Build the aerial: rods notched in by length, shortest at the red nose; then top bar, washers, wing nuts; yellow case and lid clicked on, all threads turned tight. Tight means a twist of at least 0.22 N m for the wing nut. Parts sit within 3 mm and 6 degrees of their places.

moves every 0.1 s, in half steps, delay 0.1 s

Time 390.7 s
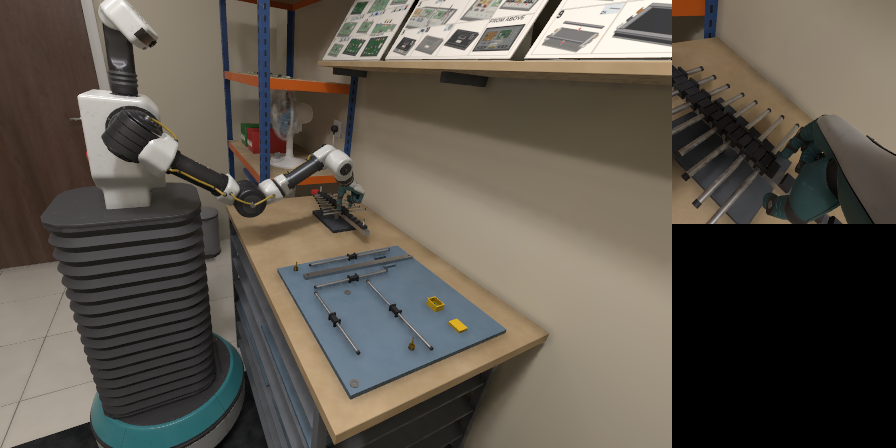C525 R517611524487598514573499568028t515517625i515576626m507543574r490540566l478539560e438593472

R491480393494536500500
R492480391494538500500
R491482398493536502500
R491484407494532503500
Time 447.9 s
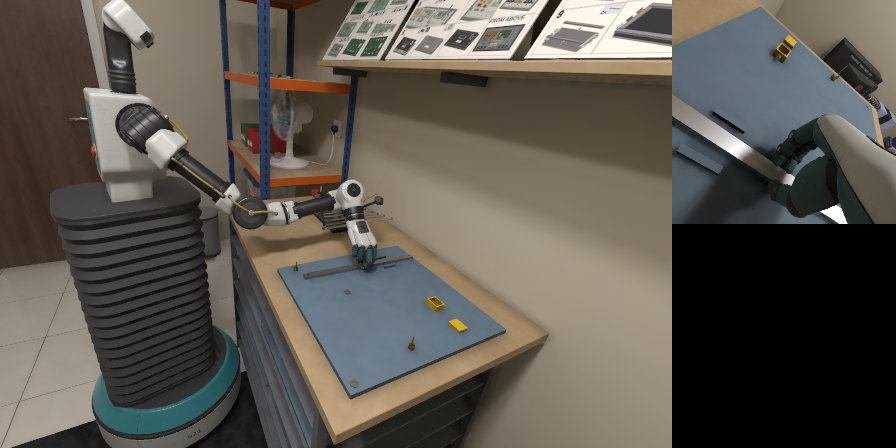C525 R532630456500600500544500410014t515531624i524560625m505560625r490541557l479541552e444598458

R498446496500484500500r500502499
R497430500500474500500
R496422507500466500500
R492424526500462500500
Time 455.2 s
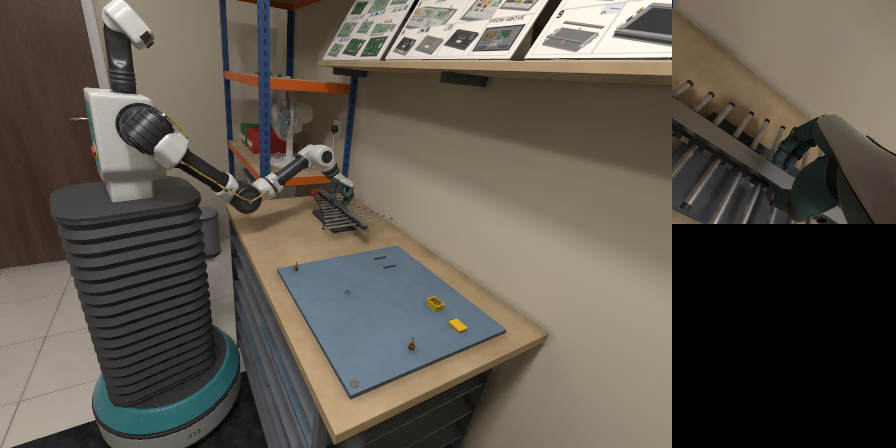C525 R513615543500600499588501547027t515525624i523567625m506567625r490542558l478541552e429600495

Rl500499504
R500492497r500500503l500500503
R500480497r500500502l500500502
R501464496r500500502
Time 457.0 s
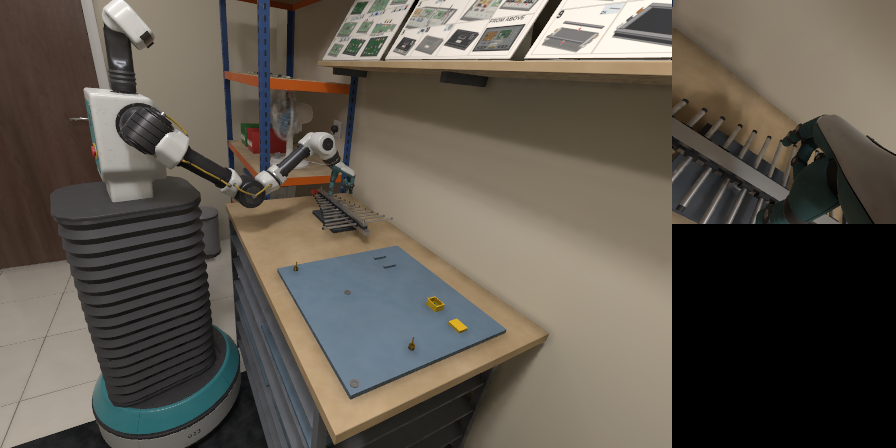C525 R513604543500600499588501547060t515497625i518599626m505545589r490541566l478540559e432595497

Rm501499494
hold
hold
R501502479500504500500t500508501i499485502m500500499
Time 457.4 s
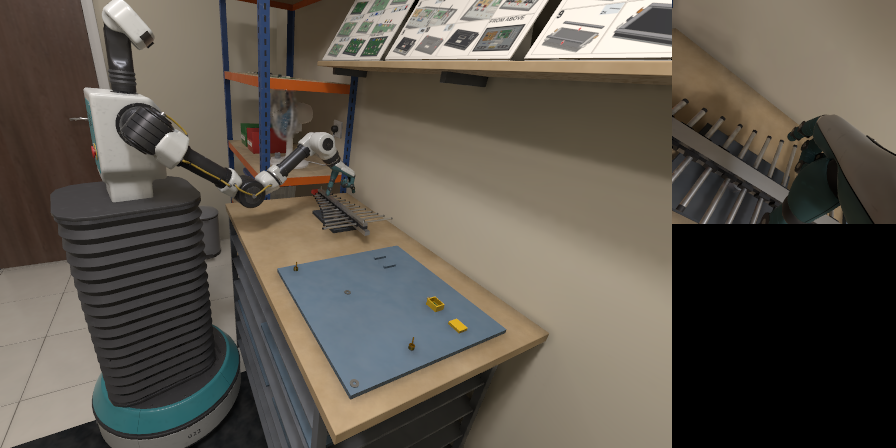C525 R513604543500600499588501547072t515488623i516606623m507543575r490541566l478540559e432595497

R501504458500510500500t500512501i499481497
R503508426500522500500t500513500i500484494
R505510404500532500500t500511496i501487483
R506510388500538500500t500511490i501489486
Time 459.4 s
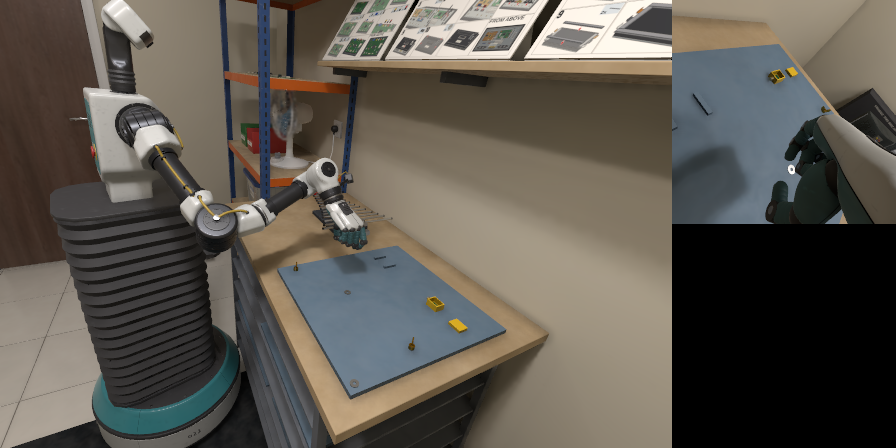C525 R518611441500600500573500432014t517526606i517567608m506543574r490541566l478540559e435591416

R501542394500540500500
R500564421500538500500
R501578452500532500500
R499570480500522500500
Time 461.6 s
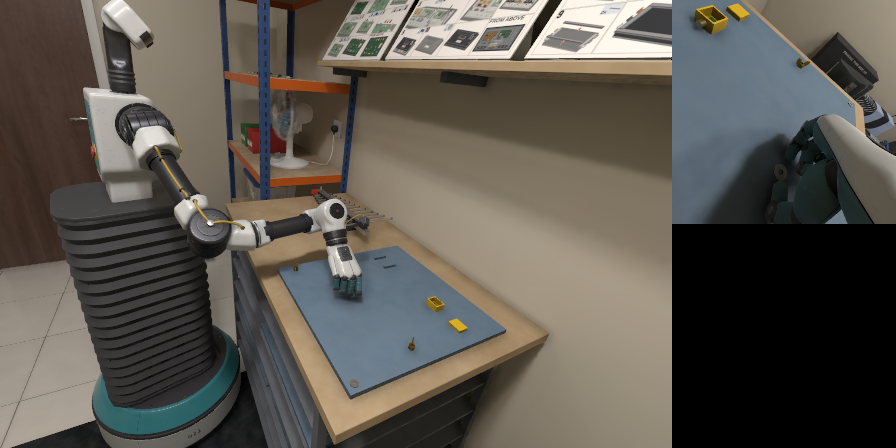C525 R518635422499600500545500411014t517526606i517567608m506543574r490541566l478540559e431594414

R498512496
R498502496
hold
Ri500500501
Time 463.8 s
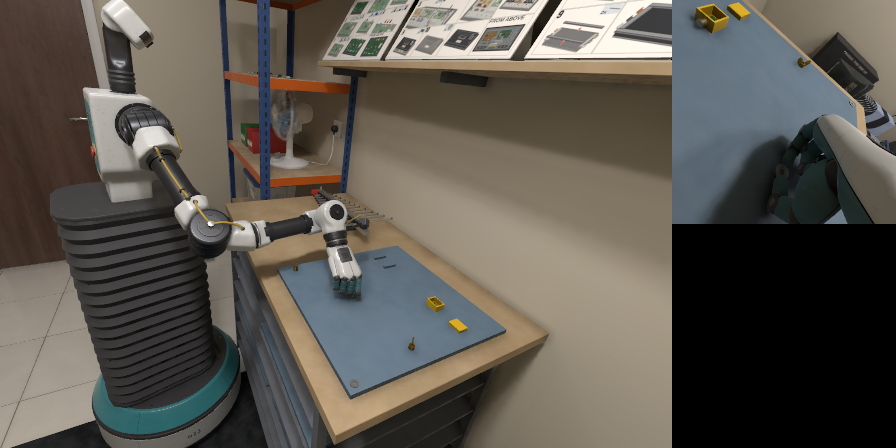C525 R518635422500600500545500411005t518532607i518560608m507543568r490540561l479540555e431595415

Rm500501497r500501498l500501498
hold
hold
R499498499501500499500r499501499
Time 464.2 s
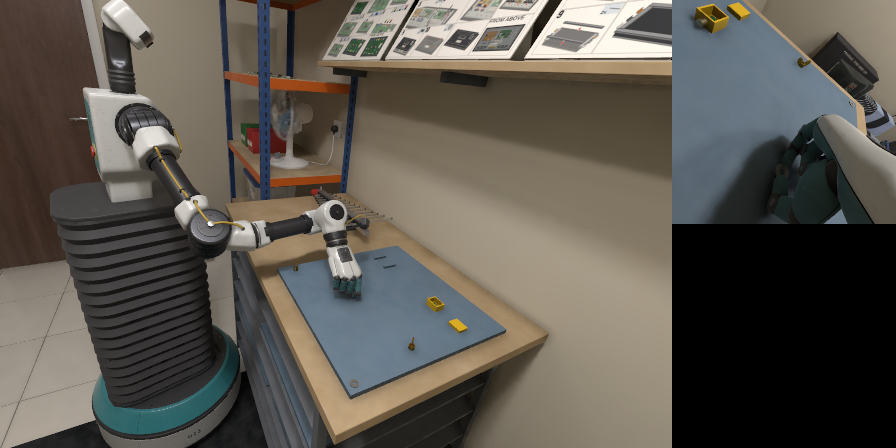C525 R518635422500600500545500411005t518532607i518560608m507544565r490541558l478541552e431595415

R497490500
R497482500
R499476499500496500500
R499464504500492500500t500501499i501496498
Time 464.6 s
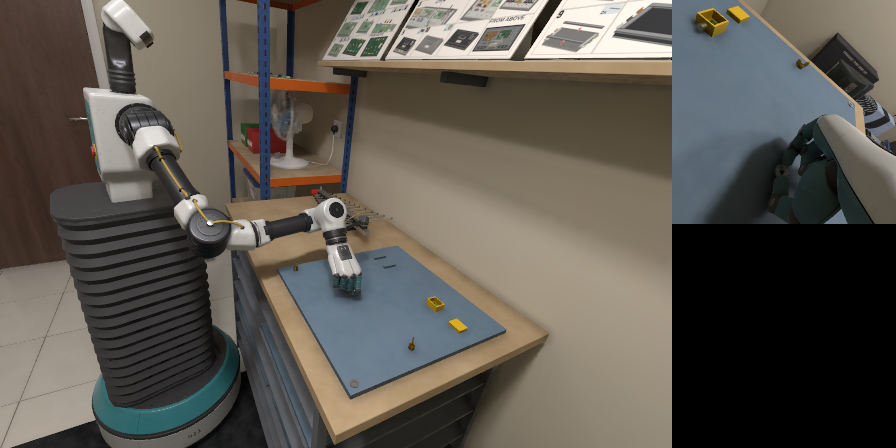C525 R518633422500600500545500411005t518532606i518560608m507544565r490542557l478542552e431594413

R500452514500486500500t499501499m500500502r500500501l501499501
R503448547500474500500r500500502l501499502
R506452579501464501500m500500502
R506468602501460501500m500500502r500500502
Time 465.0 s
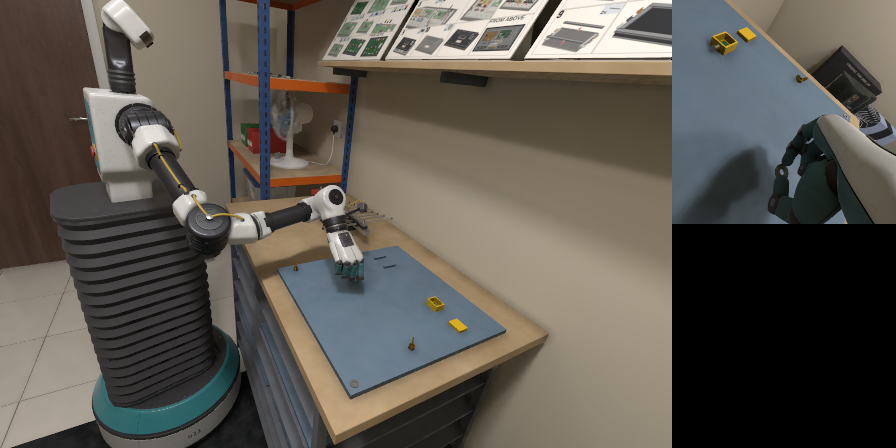C525 R519624427500600500554499416005t517532607i518560608m507544566r490542558l479541553e432590411

R507480610500460500500
R504492610501460499500
R501492610501458499500
R498494608500458500500
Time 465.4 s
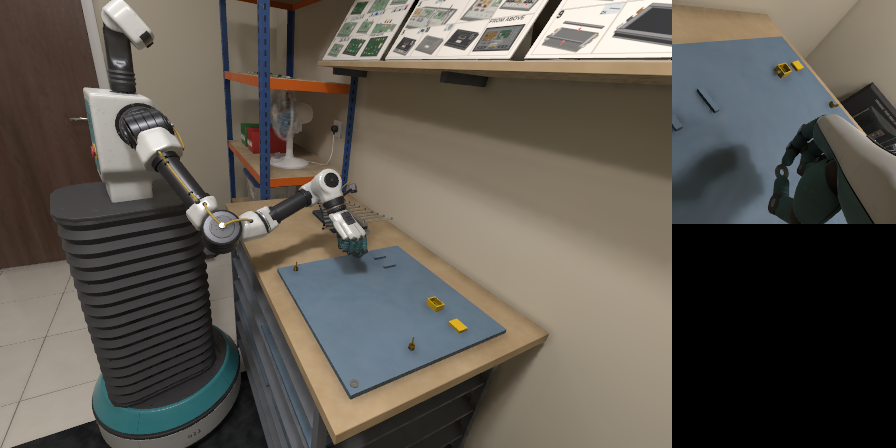C525 R520619449500600500575500434005t517532607i519560608m507544568r490542560l479541554e434600427

R498494608500458500500
R498496608500458500500
R497496606501460499500
R494496606503460500500
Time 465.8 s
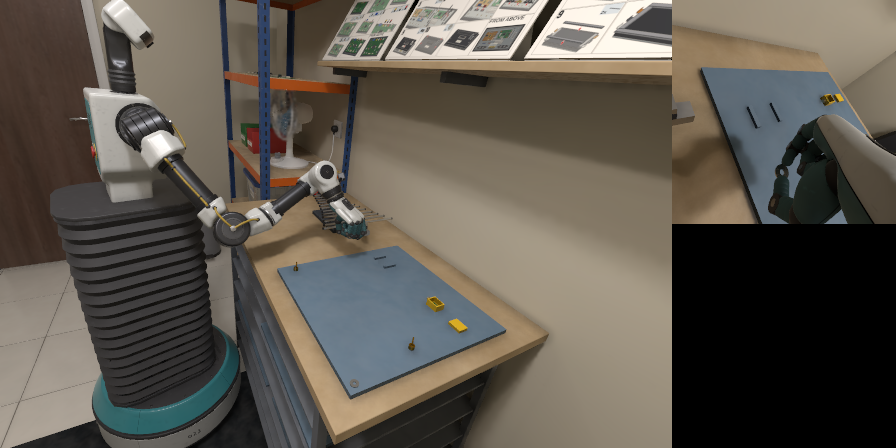C525 R520617472500600500591500459005t517532607i519560608m507544568r490542560l479541554e434606445

R491496606503458500500
R488496607500458500500
R484496611500458500500
R483494612500458500500
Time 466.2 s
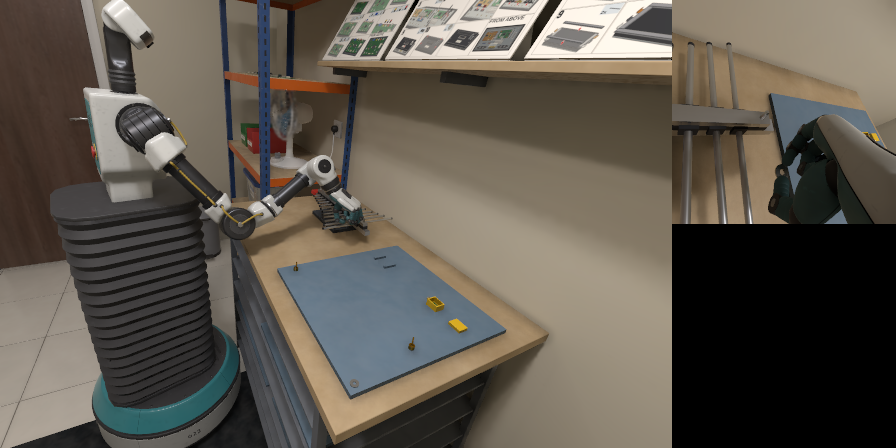C525 R519616494500600500599500487005t517532607i519560608m507544568r490542560l479541554e433608462

R483494610503460500500
R480494610503458500500
R480496610501458499500
R477496607500460500500
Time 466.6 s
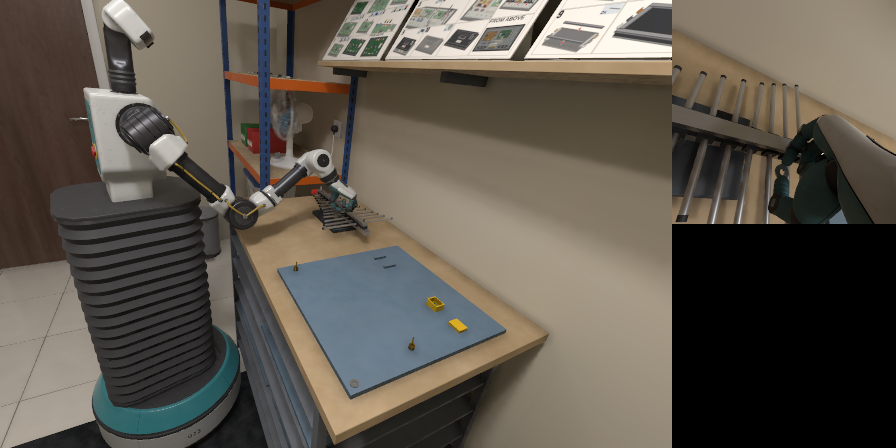C525 R515614518500600500599500516005t517532607i519560608m507544568r490542560l479541554e431607479

R471494610500460500500
R465494607503458500500
R463494607503458500500
R458494603501460501500
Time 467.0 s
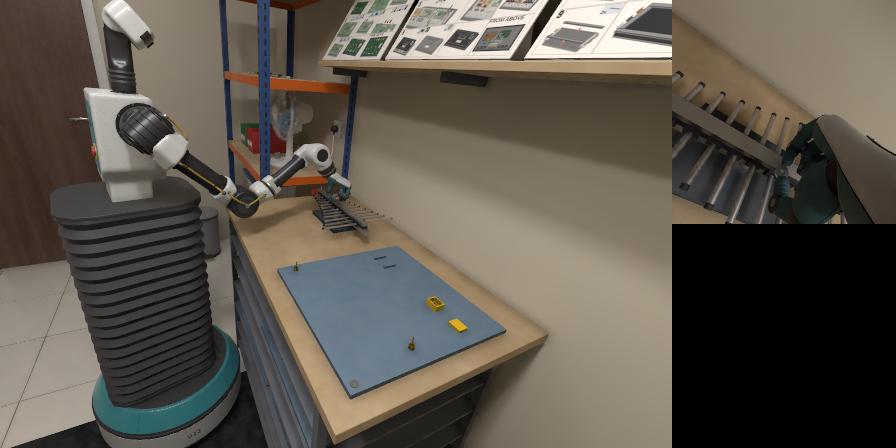C525 R510613540500600500590500544005t517532607i519560608m507544568r490542560l479541554e427602494

R456494606500458500500
R453496604501458499500
R453496604503460500500
R455498598503464500500t501501499
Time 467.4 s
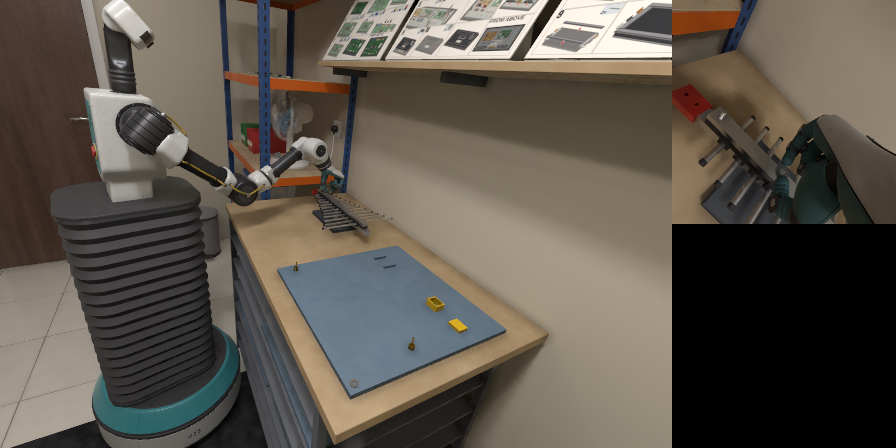C525 R502612562500600499573501568005t517532607i519560608m507544568r490542560l479541554e424596505

R462500585500468500500m500500499r500500499
R471508558500478500500t501502499i501495498
R483510530503488500500i501495497m500500498l500500499
R492510509t499503498r500500498
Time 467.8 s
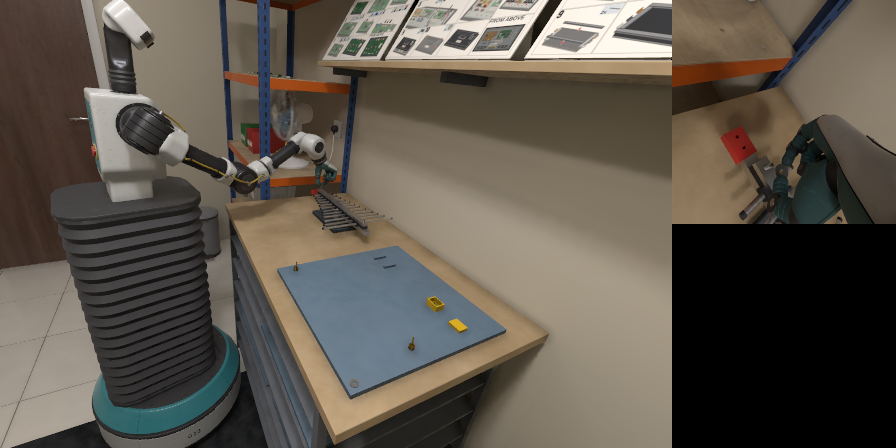C525 R494612580500600499557501582005t518532607i519560608m507544567r490542560l479540554e422589514

R499504499m500500498r500501498l500501499
Rl500501499
Rt500503498
hold
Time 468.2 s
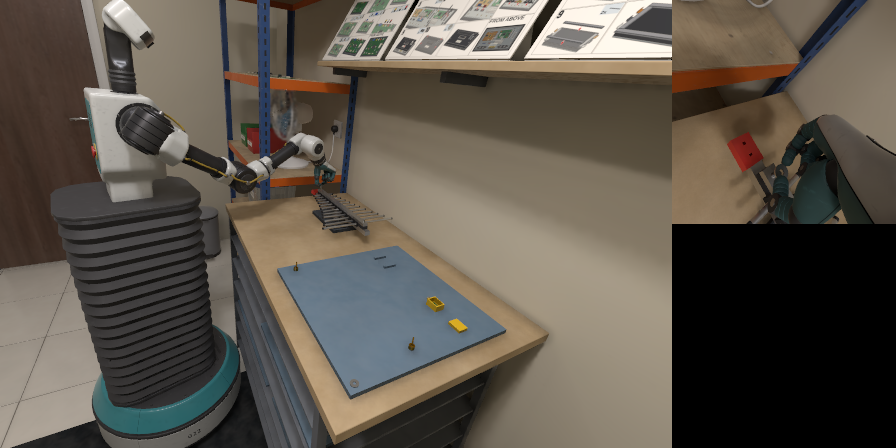C525 R493613582500600500555500584005t518532607i519559608m507544565r490542558l478541553e421589514

hold
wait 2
R500500494
hold
hold
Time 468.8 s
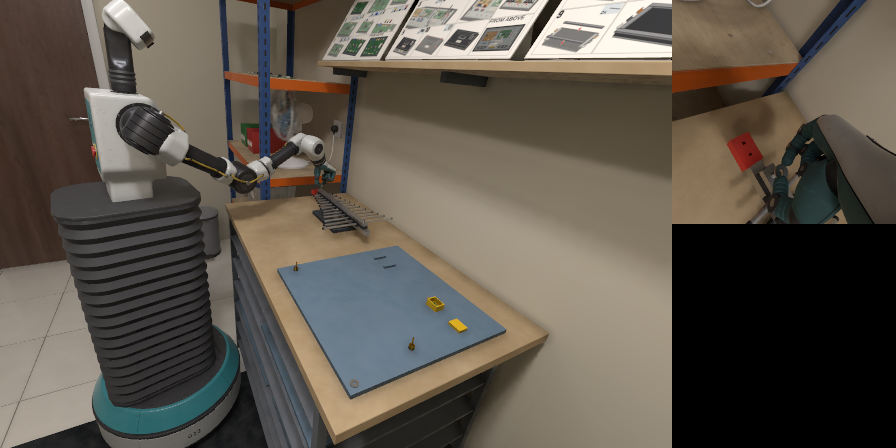C525 R493613582500600500555500583005t518532607i519559608m507544565r490543558l478541552e421589514

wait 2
R500502497499500499500
R500504497
R498508496
R498512496
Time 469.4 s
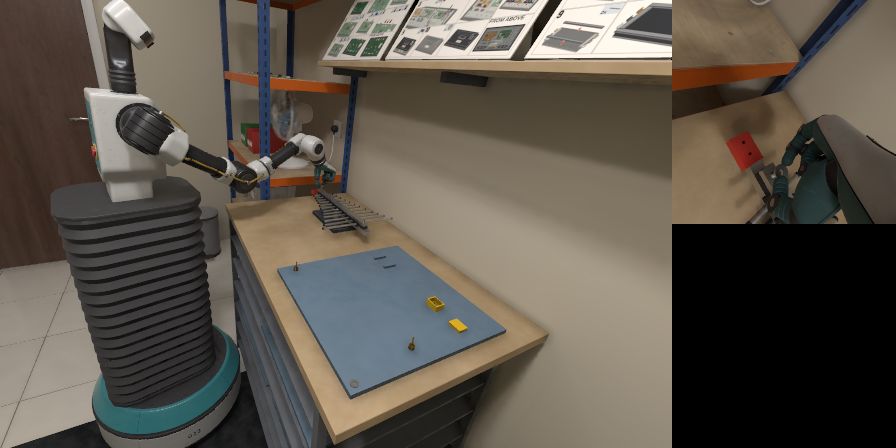C525 R493613582500600500555500583005t518532607i519559608m507544565r490543558l478541552e421589514

R498514496
R498514496
R498514496
R498514496
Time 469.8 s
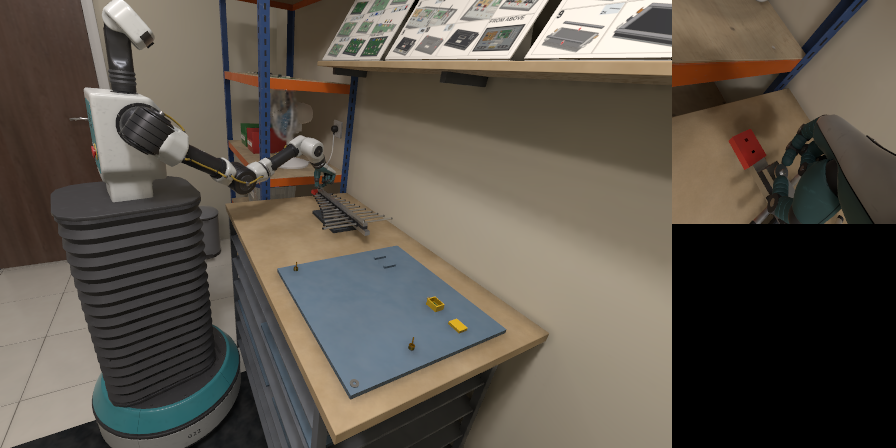C525 R493616582500600500555500584005t518532607i519559608m507544565r490543558l478541552e421590514

R498512496
R498508496
hold
hold
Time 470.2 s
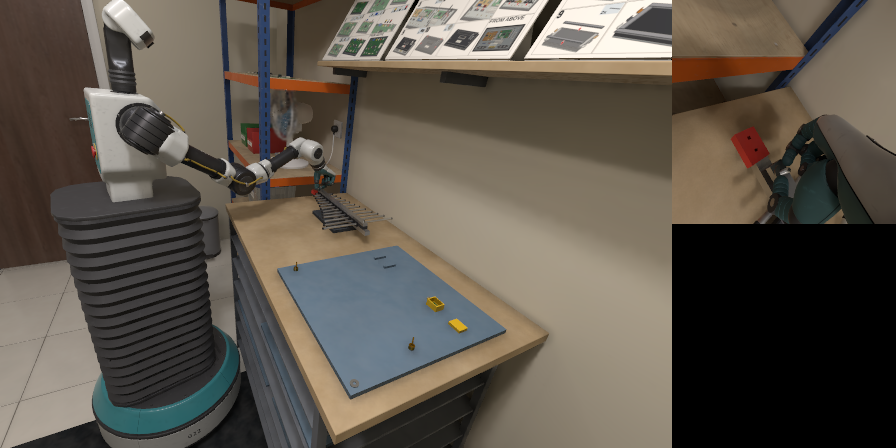C525 R493618582500600500555500583005t518532607i519560608m507544565r490543558l478541552e420590513

Rt500502499i500497499
R500500494t500501500i500499500
Rt500498500i500502500
Rt500495500i500504500
Rt499494500i499508500m500500502r500499502l500499501
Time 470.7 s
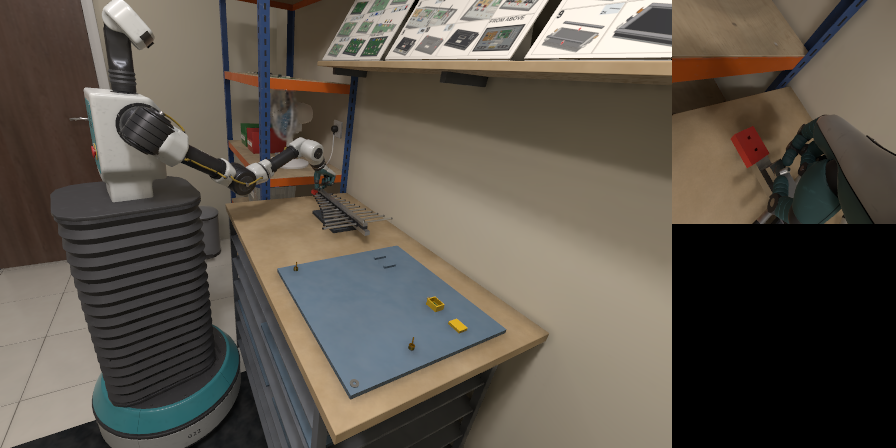C525 R493618582500600500555500584006t518532607i519560608m507544565r490543558l478541552e421590513

Rt500497500i499506500m500499505r500498504l500500503
Rt500499500m500500506r500500504l501498505
R498490496m500500506r500500504l500499503
R500474494r500500502
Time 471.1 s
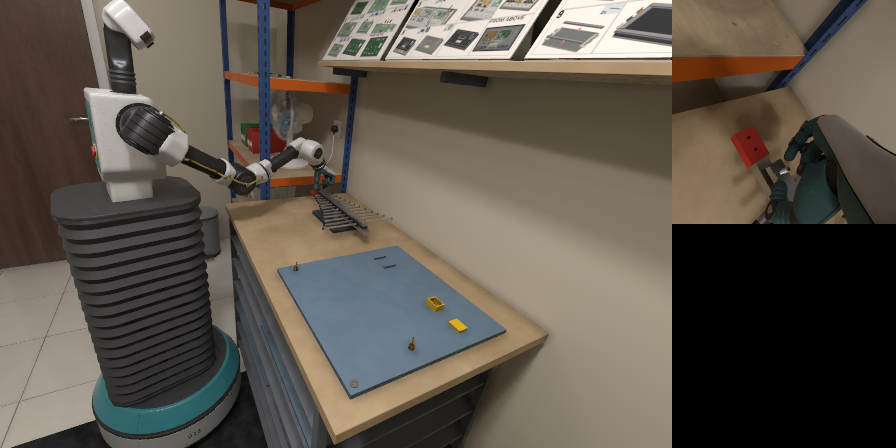C525 R493618582500600500555500584014t518526607i518567608m507544570r490541561l478540556e421590513

R505458474500504500500m500500503r500500502l500500502
R516452441500510500500r500500502
R525458411501516501500
R530470394501520501500r500499501
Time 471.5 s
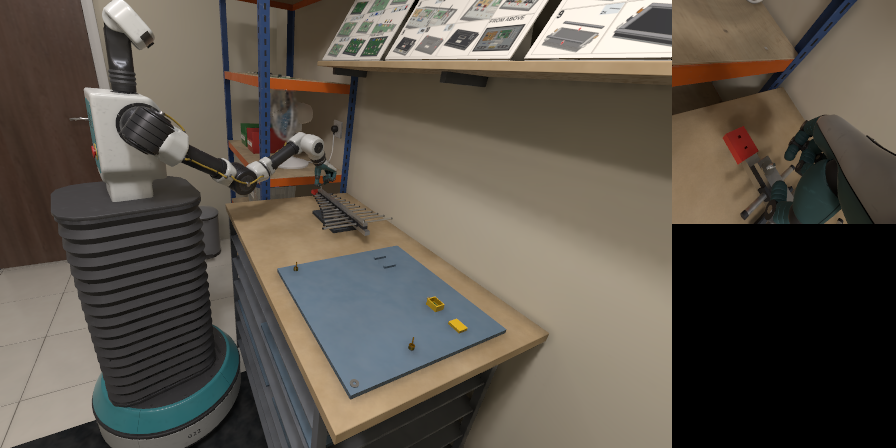C525 R494611577500600499557500582014t518526607i518567608m507544574r490541564l478540558e422590512

R531484387500520500500r500499501
R533490386499520501500l501499501
R531492387499520501500
R533490386499520501500
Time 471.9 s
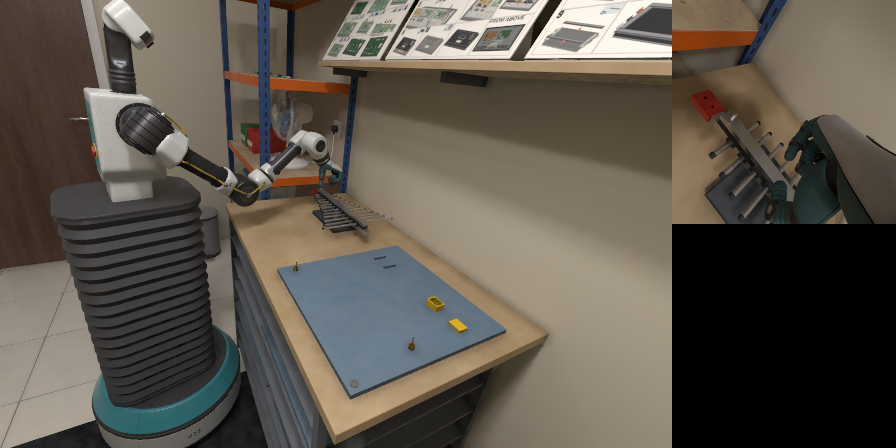C525 R501606556500600500568500573014t518526607i518567608m507544574r490540566l478539559e426597502

R530490389500520500500
R530490394500518500500
R525494411500516500500
R519496436500510500500
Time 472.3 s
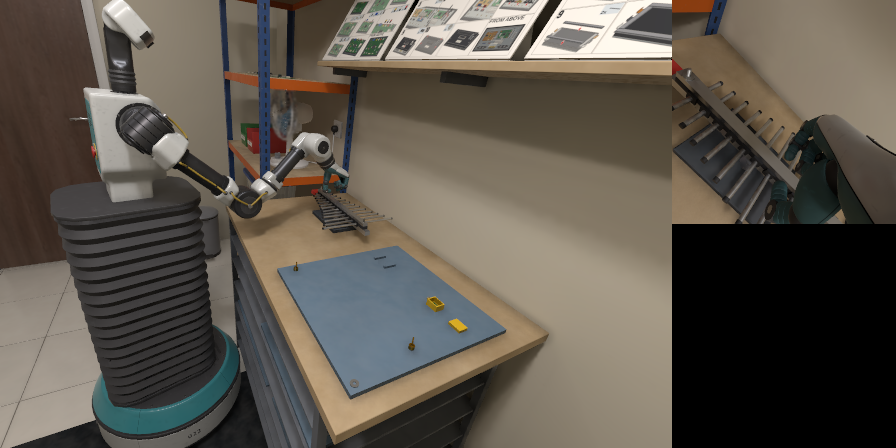C525 R507603534500600500577500563014t518526607i518567608m507544574r490540566l479539560e432602487

R510500460501506501500
hold
hold
hold
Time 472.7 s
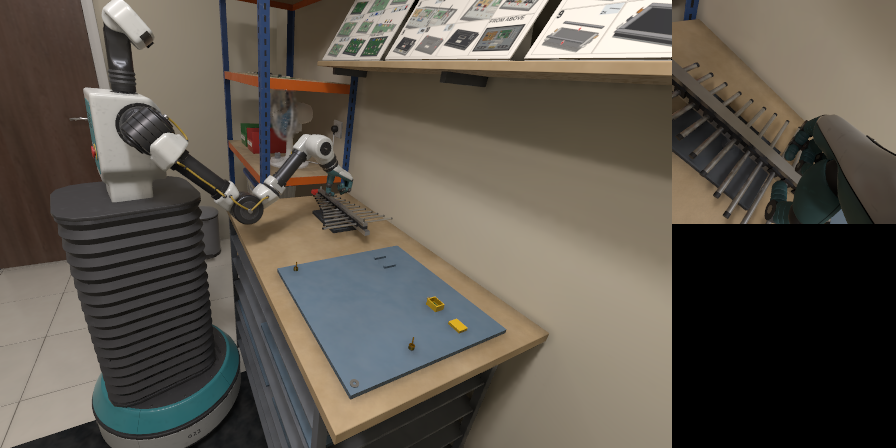C525 R509603525500600500581500559014t518526607i518567608m507544574r490540566l479539560e435603479

hold
B500499499
B496495489
R500502494500500500500 B489487472
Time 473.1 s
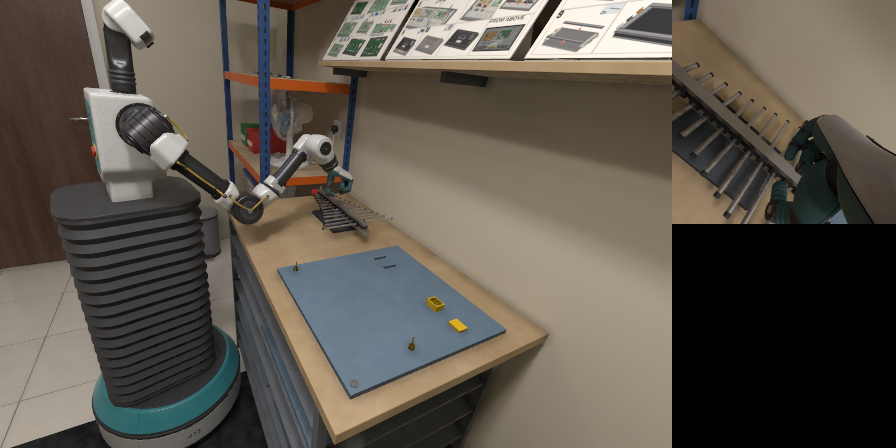C525 R509603525500600500581500559014t518526607i518567608m507544574r490540566l479539560e435603479

B482479454
B477473444
B476472442
R500502497 B480476449
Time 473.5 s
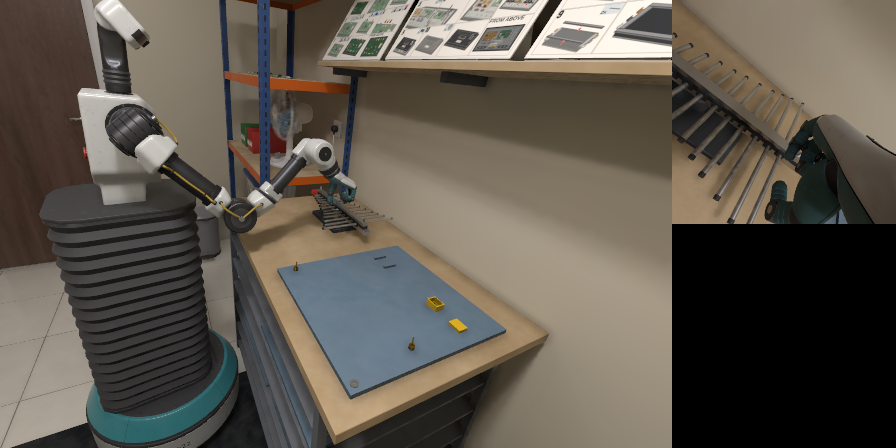C525 R512603497500600500587500550014t518526607i518567608m507544574r490540566l479539560e433603458

B486484464
hold
hold
hold
